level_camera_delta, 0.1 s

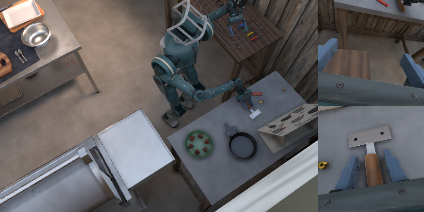R 543 1925 857, 47 59 -65, -81 0 -58, 44. L 504 1782 1414, 28 49 -82, -93 -7 -36, 110. Base. Camera 2849, -5 91 41, 100 6 0

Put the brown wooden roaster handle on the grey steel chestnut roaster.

R499504501500500500500 L500500500
